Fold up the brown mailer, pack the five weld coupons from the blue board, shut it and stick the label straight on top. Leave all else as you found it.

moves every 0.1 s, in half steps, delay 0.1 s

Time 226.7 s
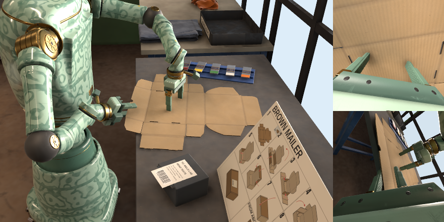C534 R471695539569534564547412496016e416658436 L513701558500600500455500411100e489630624

hold
hold
R503498500499500506500
R509492498503500526500
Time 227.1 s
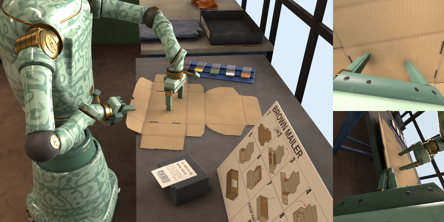C534 R472695539570533563546411496003e416658436 L513701558501600501455501411100e489630624

R514486499504500549500
R519484498505500560500e574444486
R520486499506500562500e578438491
R522490498505500563500
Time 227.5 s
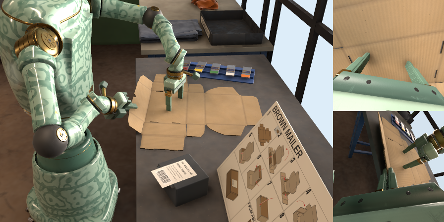C534 R474692538555553565573432493003e430647433 L513701558501600501455501411100e489630624

R523494497505500563500
R523498497503500564500
R525502495503500564500
R526506494503502564500
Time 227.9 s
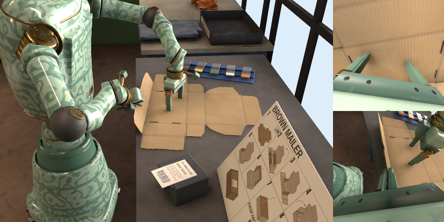C534 R478689538532567567593464492003e440636433 L513701558501600500455501411100e489630624

R526510494502502566500
R525516493502500566500
R525520493502500566500
R521524494502500566500
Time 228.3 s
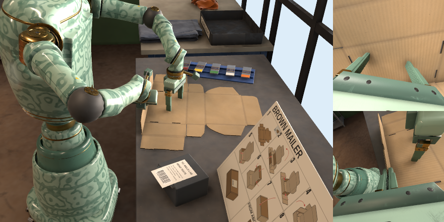C534 R484687538501571571599507491003e451625438 L513701558501600500455501411100e489630624

R516524495501502561527
R507522497500502541500
hold
hold
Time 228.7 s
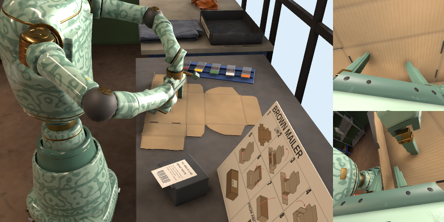C534 R487690537473563573588547492031e458630445 L513701558500600501455501411100e489630624

R503500500497500497503
R513484497491498476500
R526468494483496454500
R533474493484496451500
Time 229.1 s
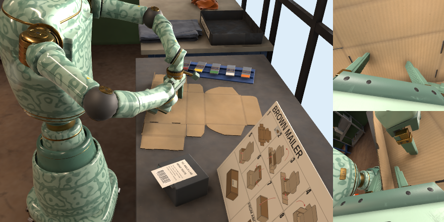C534 R488689537477567571591541492034e458628445 L513701558500600501455501411100e489630624

R535494495491498464500
R533512496497500474500
R532520498499500480500
R526528497499500486500
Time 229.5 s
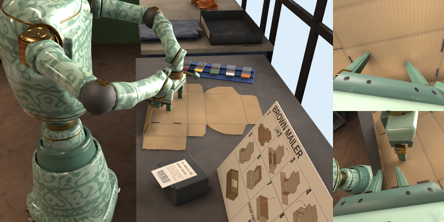C534 R496687536497576565599511491034e458624443 L513701558501600501455501411100e489630624

R522532498498500488500
R516536497498500488500
R513540497498502488500
R510538497497502493500
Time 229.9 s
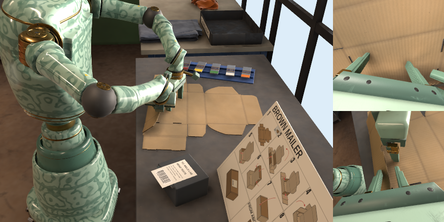C534 R499691536503576565600504492035e458626444 L513701558501600500455501411100e489630624

hold
R506532498495500497500
hold
hold
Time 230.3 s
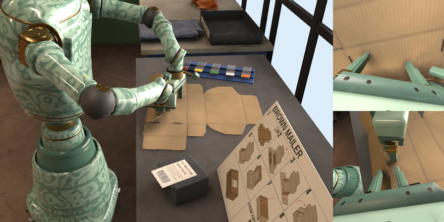C534 R500692536505575566600501491035e457627444 L513701558501600500454501411100e489630624

hold
hold
hold
hold
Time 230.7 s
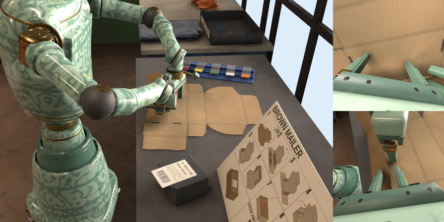C534 R500692536505575565600501491034e458628444 L513701558501600500454501411100e489630624

hold
hold
R503516497
hold
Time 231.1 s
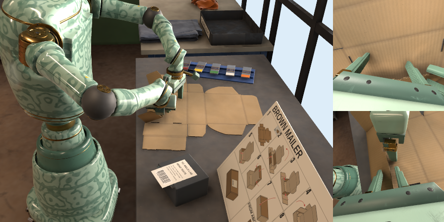C534 R500694536505576565600501491034e458628444 L513701558501600500454501411100e489630624

hold
hold
hold
hold
